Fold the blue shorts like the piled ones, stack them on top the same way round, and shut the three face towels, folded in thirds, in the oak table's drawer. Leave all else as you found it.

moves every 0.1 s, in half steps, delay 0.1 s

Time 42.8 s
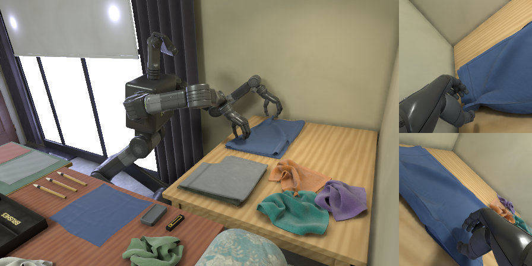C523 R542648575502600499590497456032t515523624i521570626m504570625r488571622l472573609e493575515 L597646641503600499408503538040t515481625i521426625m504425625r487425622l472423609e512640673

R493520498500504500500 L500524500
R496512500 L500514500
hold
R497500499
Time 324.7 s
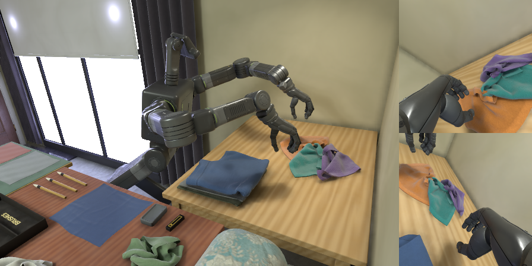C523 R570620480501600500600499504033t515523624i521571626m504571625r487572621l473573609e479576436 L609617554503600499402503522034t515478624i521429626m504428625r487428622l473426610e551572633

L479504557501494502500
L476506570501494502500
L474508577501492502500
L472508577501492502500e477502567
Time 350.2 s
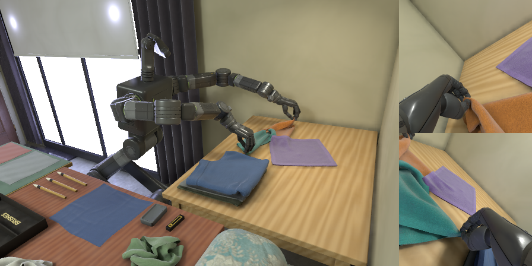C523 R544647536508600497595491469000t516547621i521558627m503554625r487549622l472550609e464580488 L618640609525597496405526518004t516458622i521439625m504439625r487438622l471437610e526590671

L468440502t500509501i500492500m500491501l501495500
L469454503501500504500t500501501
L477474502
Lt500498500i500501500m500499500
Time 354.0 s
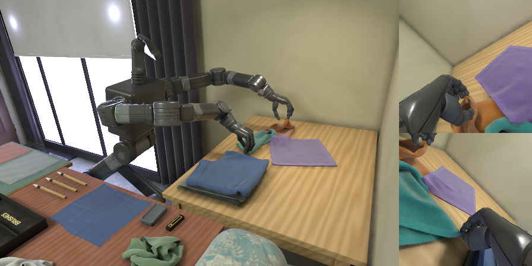C523 R543647536509600497594491468000t516547621i521558627m503554625r487549622l472550609e463582488 L596631586515599495404515525032t515477625i521430625m503429625r488429621l472427609e518588659

L431504477501508513500e497544510
L427500483501510513500m500501500e496548512
L427494494501508513500e492552514
L429486504501508513500e489552517
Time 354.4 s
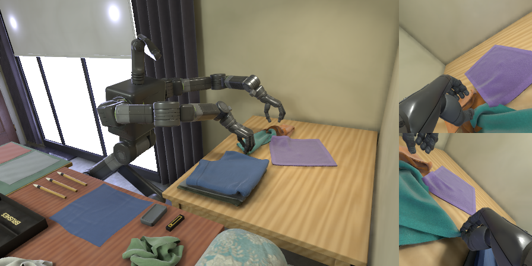C523 R543647536509600497594491468000t516547621i521558627m503554625r487549622l472550609e463582488 L584632583507600494405509530032t515477625i521430625m504429625r488429621l472427609e518594661

L431482516502506510500e488552518
L433480526503506507500e486552518
L439476537502504506500e482548520
L444472543504502505500e482542520
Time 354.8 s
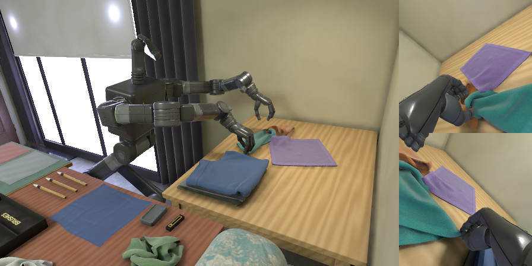C523 R544646536509600497594491468000t516547621i521558627m503554625r487549622l472550609e463581488 L570628588501600495406502534032t515477625i521430625m504430625r488429621l472427609e514607666

L451474549e482538520
L457476549505498502500e483534517
L464480546504498500500e484528515
L468482540504496500500e487522511
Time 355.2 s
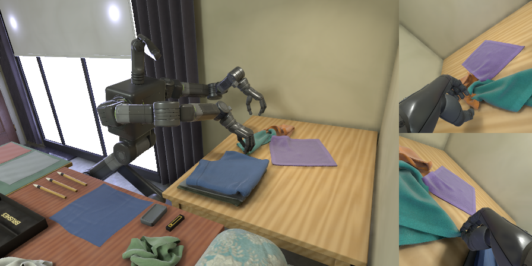C523 R544646536509600497594491468000t516547621i521558627m503554625r487549622l472550609e463581488 L562624598500600498406501533032t515477625i521430625m504430625r488429621l472427609e511613670

L474486534504498500500e489518511
L483490522504498500500e493510505
L491494510e496506501
L495496504
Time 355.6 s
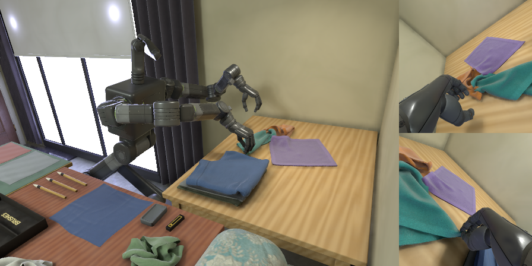C523 R544646536509600497594491468000t516547621i521558627m503554625r487549622l472550609e463582488 L559622603500600500405500532032t515477625i521430625m504430625r488429621l472427609e509615672

hold
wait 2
R504492494499500498500
R515486488498502494500
R526478479496502491500
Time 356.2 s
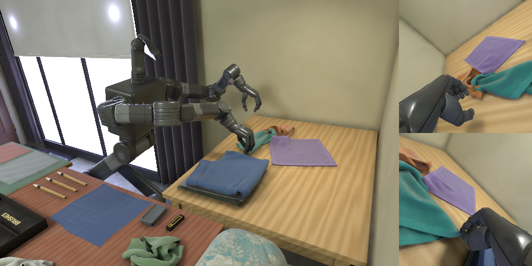C523 R544646535509600497594490468000t516547621i521558627m503554625r487549622l472550609e463581488 L559622603500600500405499532032t515477625i521430625m504430625r488429621l472427609e509615672

R533476474498502488500
R536474471498504488500
R537472473498504488500
R537472475496504489500
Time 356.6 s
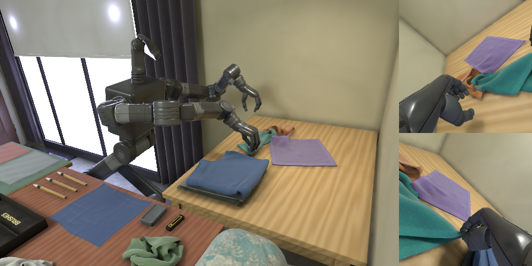C523 R550643531515599495593484467000t516547621i521558627m503554625r487549622l472550609e463581488 L559622603500600500405499532032t515477625i521430625m504430625r488429621l472427609e509615672

R538472477495502487500
R538474477495502487500
R540474476495502487500
R541474478495504487500
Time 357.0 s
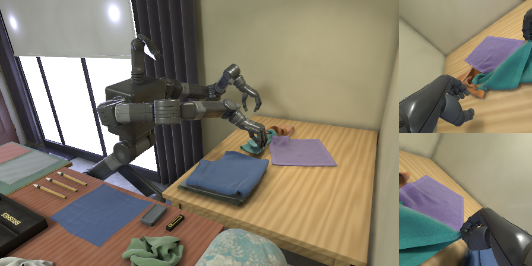C523 R558638526523597491591476466000t516548621i521558627m503554625r487549622l472550609e464580490 L559622603500600500405500532032t515477625i521430625m504430625r488429621l472427609e509615672

R542474481495504487500
R541474484496504489500
R540474482496502489500m502488494
R534476487498502490500
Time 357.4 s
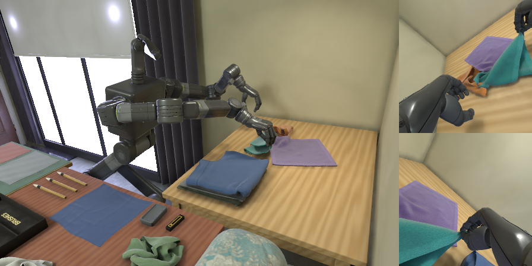C523 R568632522530594487588467465000t516548621i521558627m503554625r487549622l472550609e466581494 L559622603500600500405500532032t515477625i521430625m504430625r488429621l472427609e509615672

R525482488498502490500
R515488494
hold
hold
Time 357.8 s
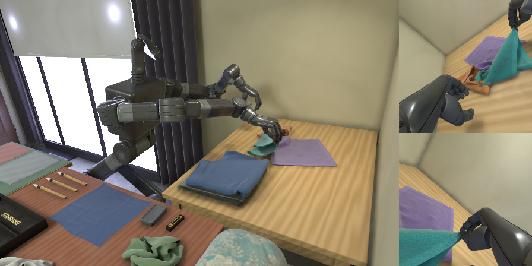C523 R573630520535593486586463464000t516548621i522558627m504554625r487549622l472550609e467581496 L559622603500600500405500532032t515477625i521430625m504430625r488429621l472427609e509615672

hold
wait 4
R487504499501496502500
R475512501502492506500
R463524504502486510500
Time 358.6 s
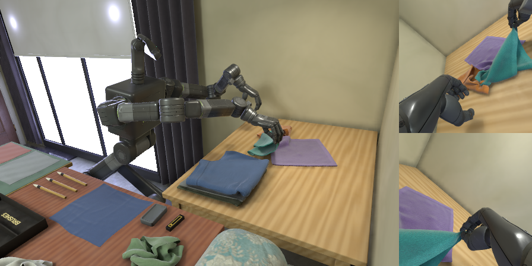C523 R572630520534593487586463465000t516548621i522558627m504554625r487549622l472550609e466581494 L559622603499600500405499532032t515477625i521430625m504430625r488429621l472427609e509615672

R455530507503482514500
R450536509504480516500
R447536508506480515500
R451536511505480513500
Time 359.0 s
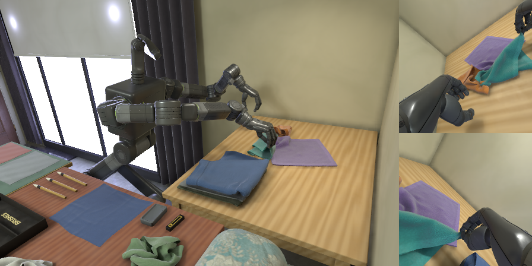C523 R564637522527596492593472475000t516548621i522558627m504554625r487549622l472550609e462582487 L559622603500600500405500532032t515477625i521430625m504430625r488429621l472427609e509615672

R451538511503480514500i497472486
R452538514501480514500
R453538512501482514500
R461532511502484512500
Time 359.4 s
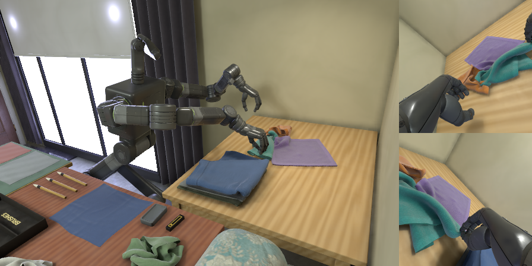C523 R556644524520598496597480486000t517548621i523558627m504554625r487549622l472550609e460583483 L559622603500600500405500532032t515477625i521430625m504430625r488429621l472427609e509615672

R469524508501488508500
R483512505501492504500
hold
hold
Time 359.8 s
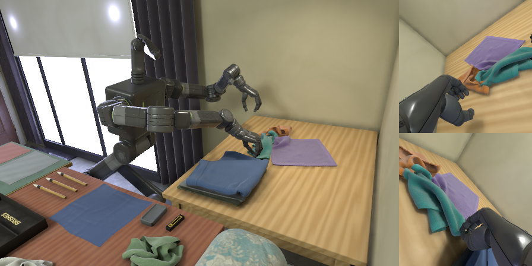C523 R550649526515599499599485494000t517548621i523558627m504554625r487549622l472550609e458584480 L559622603500600500405500532032t515477625i521430625m504430625r488429621l472427609e509615672

Rt504529482i496474488m500489495r501494497
Rt502523488i496478491m500491496r501495498
Rt501516493i497482493m501493497r501497499
Rm501493497
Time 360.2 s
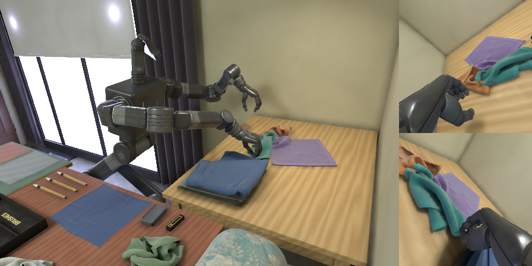C523 R550649526514599499599486494000t518547622i528556627m503553625r487547621l472550609e458584480 L559622603499600500405499532032t515477625i521430625m504430625r488429621l472427609e509615672

R496496500t499515493i492484494m501494497
Rt501512494i495484494
Rl500499500
Rt501513494
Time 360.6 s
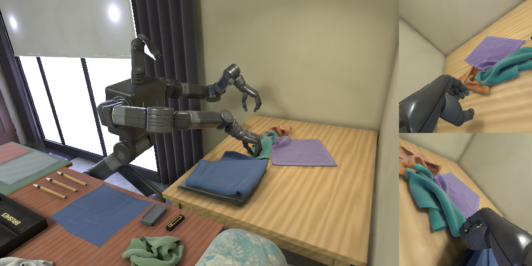C523 R550649526514599499599486494000t516547622i522558627m504553625r488547621l472550609e458584480 L559622603500600500405500532032t515477625i521430625m504430625r488429621l472427609e509615672

L497498493499502498500r500501500l500501500
L495502476499508498500
L493508454499514496500t500499500i500501500m500501500
L494516434499522496500
L494522425499526496500t500498500r500501500l500501500
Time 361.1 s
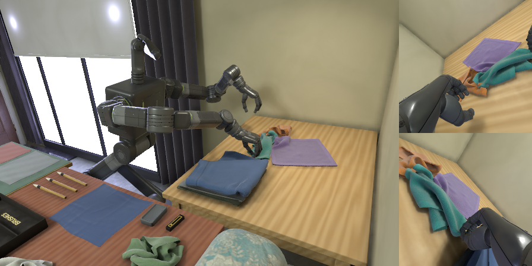C523 R550649526514599499599486494000t516547622i522558627m504553625r488546621l472549609e458584480 L558623597501600499407501537031t515476625i521430625m504430625r488430621l472428609e510617668

L496528422499528496500t500499500i500501500
L495532427498528494500t500498500m500501500r500502500l500502500
L497536432496528495500t500499500i500501500
L499538436496528495500t500499500
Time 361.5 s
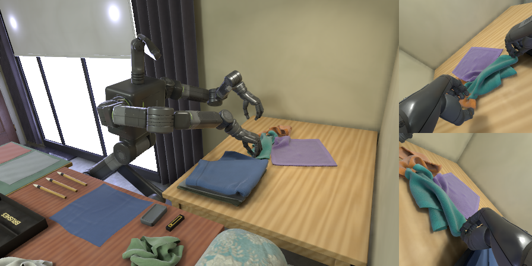C523 R550649526514599499599486494000t516547622i522558627m504553625r488546621l472549609e458584480 L558628585503600498415503552029t515475625i521431625m504431625r488431621l473429609e512620662

L500542440496528495500i500501500m500501500
L502546444498526494500
L504552449496522495500
L504552455496518495500
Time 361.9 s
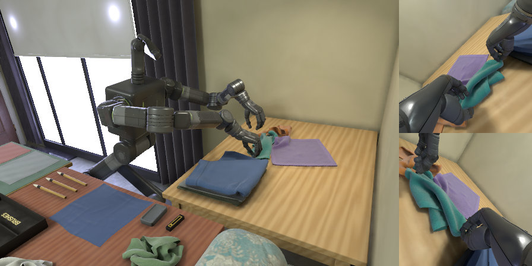C523 R550649526514599499599486494000t516547622i522558627m504553625r488546621l472549609e458584480 L558638572506600495427507568027t515474625i521432625m504432625r488432621l473430609e511626656

L504550466497514497500
L502534478497510497500
L499518487499506498500
hold
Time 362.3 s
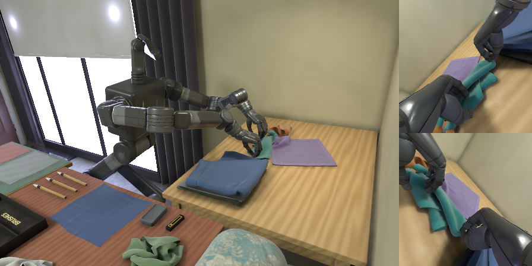C523 R550649526514599499599486494000t516547622i522558627m504553625r488546621l472549609e458584480 L559647566507600493433510574027t515474625i521432625m504432625r488432621l473430609e510630654

hold
hold
L498502501
L498508501
L498514501
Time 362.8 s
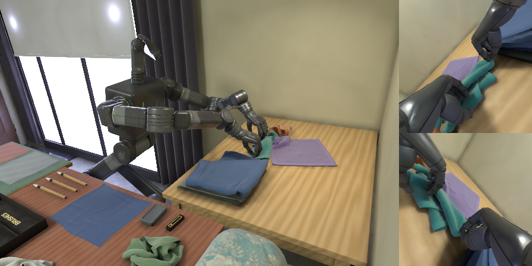C523 R550649526514599499599486494000t516547622i522558627m504553625r488546621l472549609e458584480 L560648565507599493434510575027t515474625i521432625m504432625r488432621l473430609e510630654

L497518499
L497520499
L497520499
L497516499
